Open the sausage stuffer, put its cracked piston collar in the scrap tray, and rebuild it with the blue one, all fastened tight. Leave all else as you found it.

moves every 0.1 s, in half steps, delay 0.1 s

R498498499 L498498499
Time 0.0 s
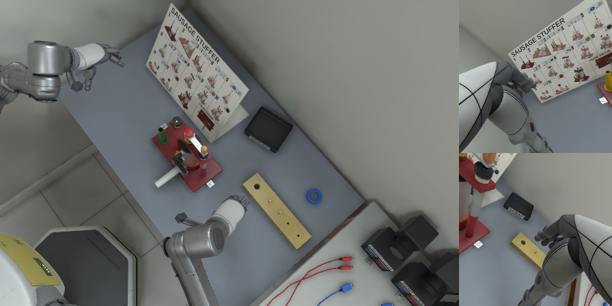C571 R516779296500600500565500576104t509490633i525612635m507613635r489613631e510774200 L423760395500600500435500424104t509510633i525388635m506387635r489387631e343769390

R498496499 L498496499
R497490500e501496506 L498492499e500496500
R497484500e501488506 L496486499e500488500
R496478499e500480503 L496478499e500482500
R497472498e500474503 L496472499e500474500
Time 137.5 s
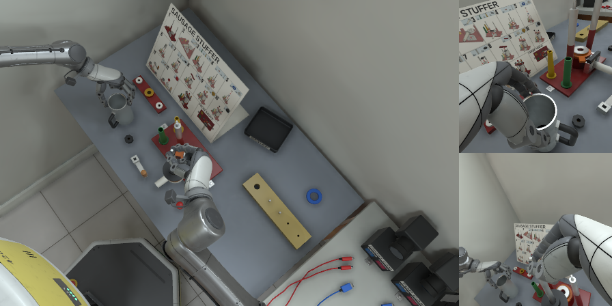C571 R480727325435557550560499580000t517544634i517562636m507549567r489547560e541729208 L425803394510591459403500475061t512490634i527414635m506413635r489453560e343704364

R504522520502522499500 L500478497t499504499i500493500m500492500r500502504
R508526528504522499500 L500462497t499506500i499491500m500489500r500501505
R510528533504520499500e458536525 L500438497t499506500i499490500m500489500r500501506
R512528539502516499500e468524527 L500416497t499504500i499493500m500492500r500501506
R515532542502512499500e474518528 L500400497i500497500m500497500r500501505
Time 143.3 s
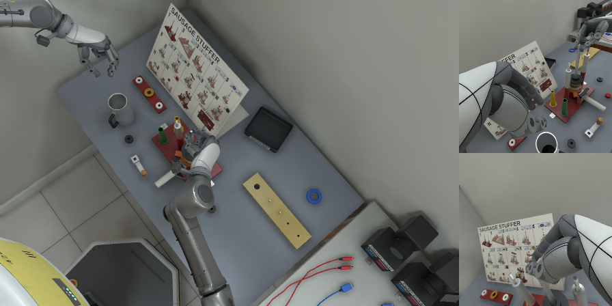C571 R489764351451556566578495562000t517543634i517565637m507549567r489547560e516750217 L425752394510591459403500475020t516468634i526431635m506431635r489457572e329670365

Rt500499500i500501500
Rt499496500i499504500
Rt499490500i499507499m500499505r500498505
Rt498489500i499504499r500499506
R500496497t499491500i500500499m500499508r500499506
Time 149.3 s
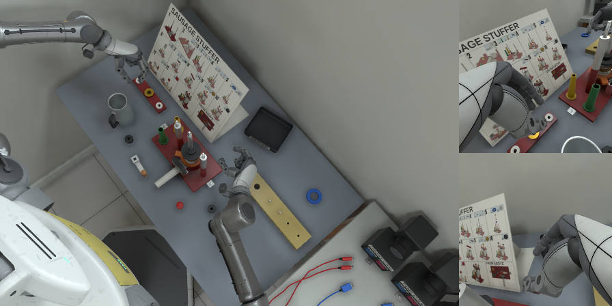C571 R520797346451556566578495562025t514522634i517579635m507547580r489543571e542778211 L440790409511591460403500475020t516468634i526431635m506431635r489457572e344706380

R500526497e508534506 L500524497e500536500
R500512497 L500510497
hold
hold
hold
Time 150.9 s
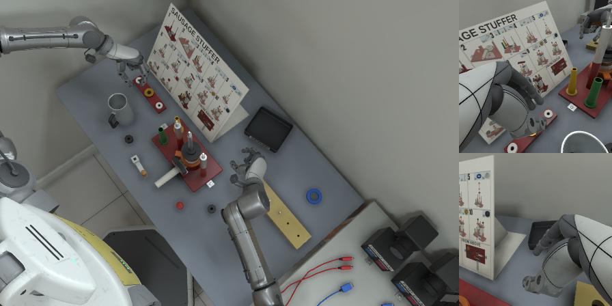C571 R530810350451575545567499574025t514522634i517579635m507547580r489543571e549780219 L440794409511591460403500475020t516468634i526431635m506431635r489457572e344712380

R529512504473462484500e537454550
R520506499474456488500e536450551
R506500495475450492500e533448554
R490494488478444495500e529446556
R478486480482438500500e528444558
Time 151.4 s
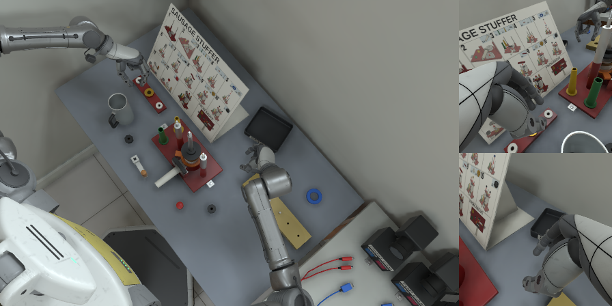C571 R535814349450587506534513593025t514522634i517579635m507547580r489543571e558768231 L440794409511591460403500475020t516468634i526431635m506431635r489457572e344712380

R469472476485434504500e524442556
R466460476491434508500e521442556
R465450477498436513500e517442554
R465442477504440517500e513446546
R465436480508444519500e509450545
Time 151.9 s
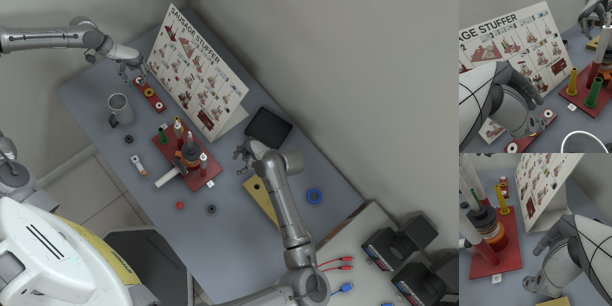C571 R526805342453583471476520595025t514522634i517579635m507547580r489543571e565753244 L440794409511591460403500475020t516468634i526431635m506431635r489457572e344712380

R469438482511450519500e507456539
R471440485511458519500e504462533
R477448488511468517500e503468529
R482458491509476513500e501474526
R489470493506484510500e498484520
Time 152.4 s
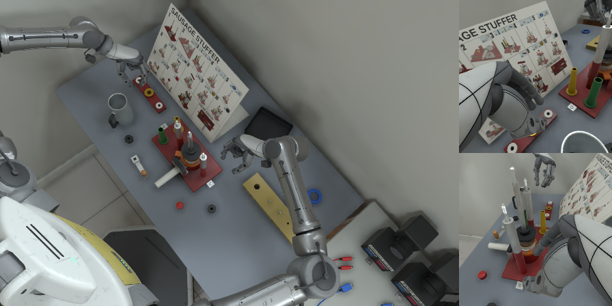C571 R519790338454580461440504580025t514522634i517579635m507547580r489543571e567742252 L440794409511591460403500475020t516468634i526431635m506431635r489457572e344712380

R495484494504490507500
R498494494
hold
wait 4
R502500499
hold
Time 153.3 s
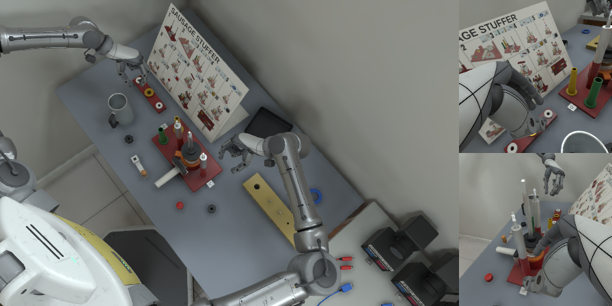C571 R518787338453579460435500576025t514522634i517579635m507547580r489543571e567739253 L440794409511591460403500475020t516468634i526431635m506431635r489457572e344712380

hold
R493498504502500499500
R485500513
R474500528
R464500541
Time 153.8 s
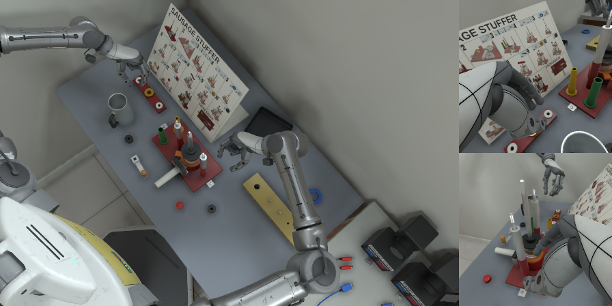C571 R517787339453579460435500576025t514522634i517579635m507547580r489543571e566740255 L440794409511591460403500475020t516468634i526431635m506431635r489457572e344712380

R450502556
R442504565
R442504562e457500570
R446504551
R451508526
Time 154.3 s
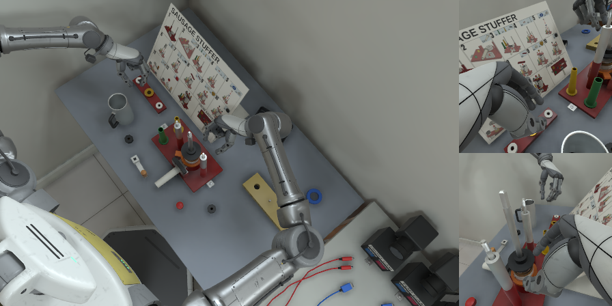C571 R504788354453579459435500576025t514522634i517579635m507547580r489543571e558741271 L440794409511591460403500475020t516468634i526431635m506431635r489457572e344712380

R456516501
R467516486
R477512483
R488506486
hold
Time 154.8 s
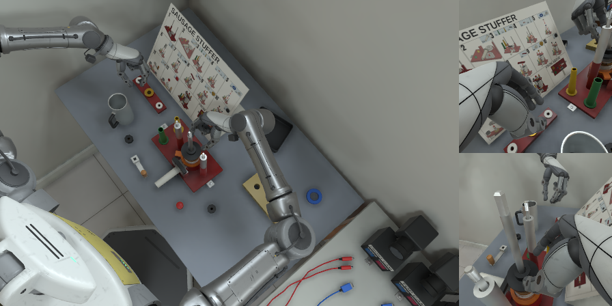C571 R494792357453579460435500576025t514522634i517579635m507547580r489543571e554744274 L440794409511591460403500475020t516468634i526431635m506431635r489457572e344712380

R500498497
hold
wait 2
R496508493
R491518489
R486526486
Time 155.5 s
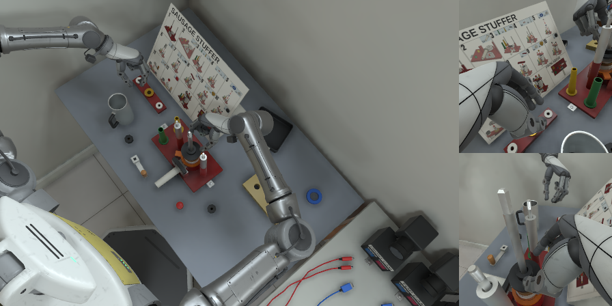C571 R493793356453579460435500576025t514522634i517579635m507547580r489543571e554744273 L440794409511591460403500475020t516468634i526431635m506431635r489457572e344712380

R484528485
R486524486
R490518488
R494510492
hold
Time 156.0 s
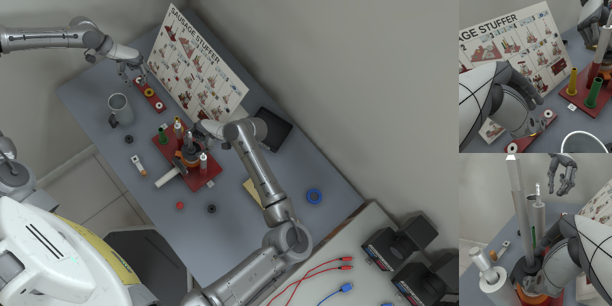C571 R489799353453579460435500576025t514522634i517579635m507547580r489543571e554749271 L440794409511591460403500475020t516468634i526431635m506431635r489457572e344712380

hold
Rt500502500i499499500
Rt501505500i500495500
hold
Ri500495500
Rt501504500i500495500
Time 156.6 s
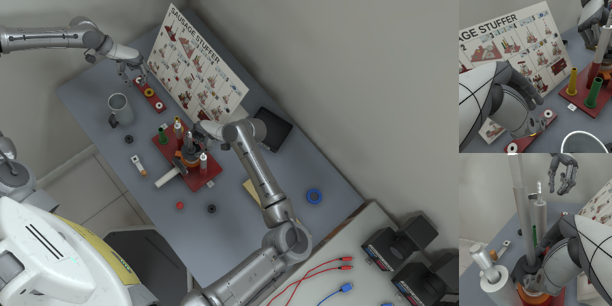C571 R489800353453579460435500576020t514525634i517575635m507547580r489543571e553749271 L440794409511591460403500475020t516468634i526431635m506431635r489457572e344712380

Ri500495500
Ri500499500
Rt501504500
Rt500506499i500491498m500500499
Rt501514496i502482495m500500496r500500497
R499498496t501520494i503476492
R499486496t501520494i503478493m500500497r500500497e504486505
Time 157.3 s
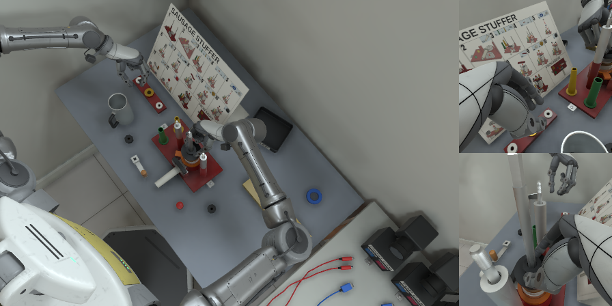C571 R489800353453579460435500576015t515528634i516572635m507547578r489543569e553749271 L440794409511591460403500475020t516468634i526431635m506431635r489457572e344712380

R500468497t501518496i503482495m500500497r500500497e508478506
R500444497t501511497i502489497m500500497r500500497
R500430497t500509498i501491498m500500497r500500497
R500420497t500510498i501489498m500500497r500501497
R500418497t501513497i502487497m500500497r500501497
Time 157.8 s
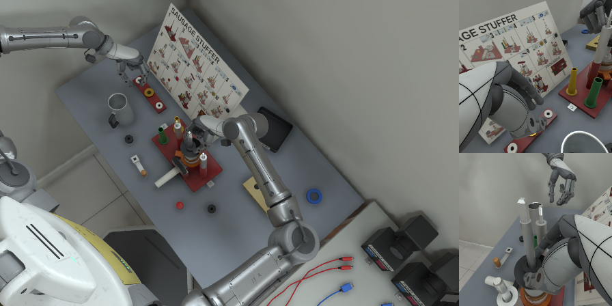C571 R489788353454579460435500576015t515528634i516572635m507547573r489543565e556743271 L440794409511591460403500475020t516468634i526431635m506431635r489457572e344712380

R500416497t501515496i502485496m500500497r500501497
R499418496t501518495i502483494m500500497e511452509
R500418497t501520495i502481494m500501497r500501498e509452508
R500418497t502522494i504479493
R500420497t501522494r500502499
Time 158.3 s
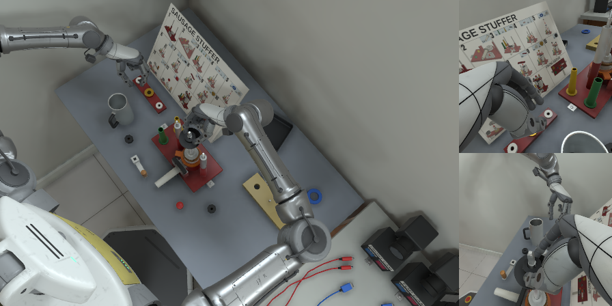C571 R489766353454579460435500576015t515528634i516571635m507548568r489545561e560731272 L440794409511591460403500475020t516468634i526431635m506431635r489457572e344712380

R500424497t501521493
R499440496t501521494
R499458496t501521494i502479493
R500478497t501521494
Rt501521494
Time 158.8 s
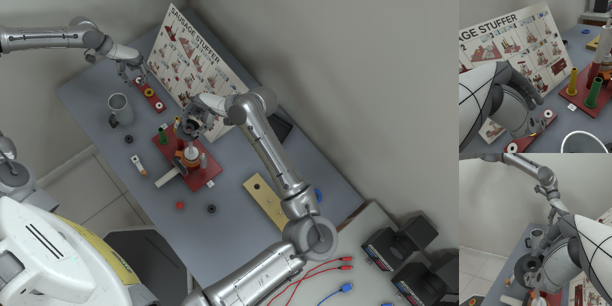C571 R489751353454579460435500576015t515529634i517571635m507548568r489547560e562723273 L440794409511591460403500475020t516468634i526431635m506431635r489457572e344712380

Rt501521494
Rt501521494
R500498494t501521494
R503498482500502500500t501521494
R507498465500504500500t501521494
R514500439500506500500t501521494e531496447
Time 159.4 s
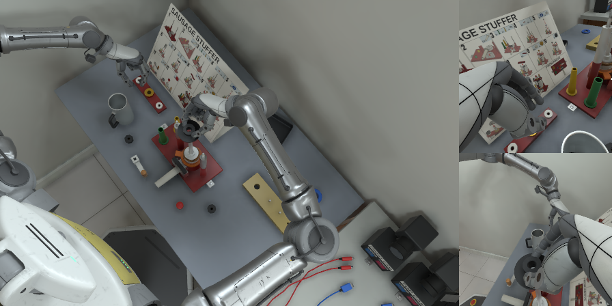C571 R489751351453579460436500576015t515529634i516571635m507548568r489547560e562723272 L440794409511591460403500475020t516468634i526431635m506431635r489457572e344712380

R519502418500508500500t501521494
R524510401500510500500t501521494
R524522396500510500500t501521494
R524540398498510501500t501521494
R520556407498512501500t501521494
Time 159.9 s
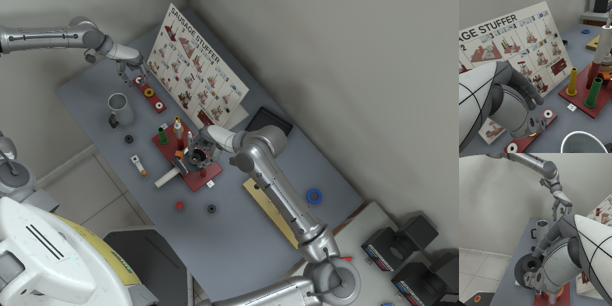C571 R494755328450579465442500582015t515529634i516571635m507548568r489547560e572723250 L440794409511591460403500475020t516468634i526431635m506431635r489457572e344712380

R518572416498512501500t501521494
R517582428500510500500t501518495i503482495
R514592439500510500500t500511497i502489497e499532428
R513596447499510498500t499509498i501491498
R511598451499510498500t500510498i501489497
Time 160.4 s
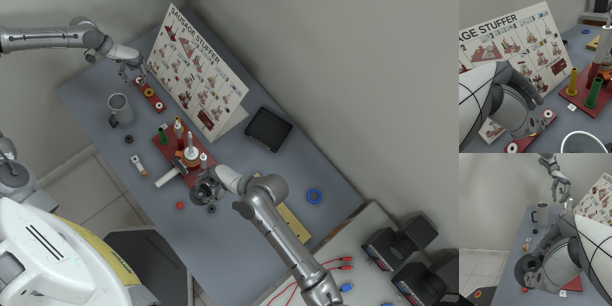C571 R499778308446579471452500588016t515528634i517572636m507548568r489547560e575732221 L440794409511591460403500475020t516468634i526431635m506431635r489457572e344712380

R511600451500510500500t500513497i501487496
R510598450500510500500t500516496i502485496
R510598450500510500500t500514497i502488497
R510598453500510500500t500516496i502486496
R511598454500510500500t500518495i502483495
